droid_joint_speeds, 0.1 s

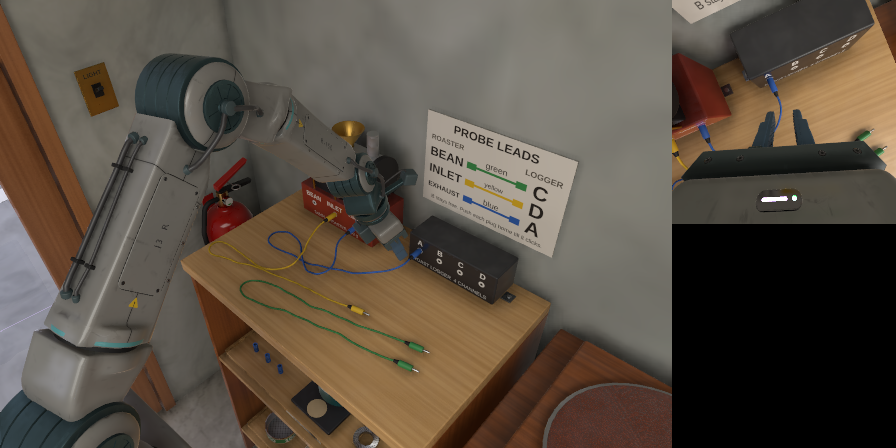R joints -12 42 -9 97 -17 21 45, 683 18 946, 38 -17 -91, -40 -92 0, 25. Torso joints 580. Base. Camera 45 -415 1629, 57 53 -63, 64 -76 -5

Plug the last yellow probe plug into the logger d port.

[-0.45, -0.02, -0.44, 0.14, 0.15, 0.12, 0.70, 0.77, 0.000, 0.000, 0.000, 0.00]
